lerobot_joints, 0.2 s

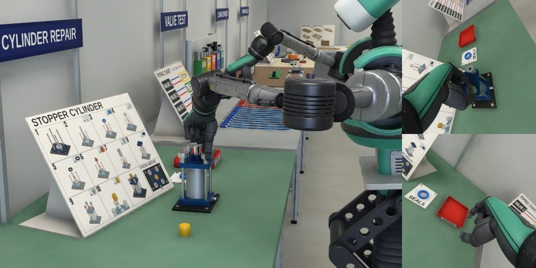R joints 56 78 -30 128 71 -85 43, 446 -288 231, 0 0 -100, 100 -1 0, 23, tips 15 20 124, 15 73 125, 6 44 75, -10 40 66, -22 39 60. L joints 99 61 -93 111 105 -56 -22, 461 130 145, 0 1 -100, -37 93 1, 8, tips 16 -31 123, 15 -65 125, 7 -43 64, -9 -41 57, -21 -40 52. Torso joints 270. Base. Camera 178 1563 525, 20 -96 -22, -98 -20 0
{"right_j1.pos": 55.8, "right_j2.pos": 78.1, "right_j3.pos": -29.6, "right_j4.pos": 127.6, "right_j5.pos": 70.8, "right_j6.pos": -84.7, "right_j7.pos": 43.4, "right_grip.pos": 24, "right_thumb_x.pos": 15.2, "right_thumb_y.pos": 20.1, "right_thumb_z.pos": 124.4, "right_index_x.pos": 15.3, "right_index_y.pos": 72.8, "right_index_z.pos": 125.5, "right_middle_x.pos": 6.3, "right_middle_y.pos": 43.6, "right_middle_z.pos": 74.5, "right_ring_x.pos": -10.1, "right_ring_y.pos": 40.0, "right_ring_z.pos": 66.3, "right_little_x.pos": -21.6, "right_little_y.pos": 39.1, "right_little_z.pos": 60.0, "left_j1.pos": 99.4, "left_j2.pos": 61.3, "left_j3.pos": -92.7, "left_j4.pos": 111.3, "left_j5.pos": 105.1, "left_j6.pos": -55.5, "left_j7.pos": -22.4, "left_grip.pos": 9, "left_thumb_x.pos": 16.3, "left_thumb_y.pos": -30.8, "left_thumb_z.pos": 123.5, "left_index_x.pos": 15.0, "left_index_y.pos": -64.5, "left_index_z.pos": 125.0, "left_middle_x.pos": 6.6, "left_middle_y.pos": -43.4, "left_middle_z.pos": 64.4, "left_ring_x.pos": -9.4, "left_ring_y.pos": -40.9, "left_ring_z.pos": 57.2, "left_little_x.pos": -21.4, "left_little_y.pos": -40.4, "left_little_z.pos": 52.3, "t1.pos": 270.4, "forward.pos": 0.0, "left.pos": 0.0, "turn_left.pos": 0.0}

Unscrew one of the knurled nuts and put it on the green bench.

{"right_j1.pos": 55.9, "right_j2.pos": 77.8, "right_j3.pos": -29.7, "right_j4.pos": 127.4, "right_j5.pos": 70.5, "right_j6.pos": -85.0, "right_j7.pos": 43.3, "right_grip.pos": 24, "right_thumb_x.pos": 15.4, "right_thumb_y.pos": 20.1, "right_thumb_z.pos": 124.4, "right_index_x.pos": 15.3, "right_index_y.pos": 72.2, "right_index_z.pos": 125.2, "right_middle_x.pos": 6.9, "right_middle_y.pos": 43.6, "right_middle_z.pos": 74.1, "right_ring_x.pos": -10.2, "right_ring_y.pos": 40.1, "right_ring_z.pos": 65.9, "right_little_x.pos": -21.4, "right_little_y.pos": 39.1, "right_little_z.pos": 60.1, "left_j1.pos": 104.2, "left_j2.pos": 63.9, "left_j3.pos": -97.9, "left_j4.pos": 119.8, "left_j5.pos": 85.5, "left_j6.pos": -51.7, "left_j7.pos": 13.3, "left_grip.pos": 0, "left_thumb_x.pos": 16.6, "left_thumb_y.pos": -44.8, "left_thumb_z.pos": 119.4, "left_index_x.pos": 17.2, "left_index_y.pos": -49.8, "left_index_z.pos": 120.7, "left_middle_x.pos": 6.6, "left_middle_y.pos": -44.4, "left_middle_z.pos": 62.7, "left_ring_x.pos": -10.4, "left_ring_y.pos": -41.8, "left_ring_z.pos": 56.4, "left_little_x.pos": -21.1, "left_little_y.pos": -40.4, "left_little_z.pos": 52.3, "t1.pos": 270.3, "forward.pos": 0.0, "left.pos": 0.1, "turn_left.pos": 0.0}
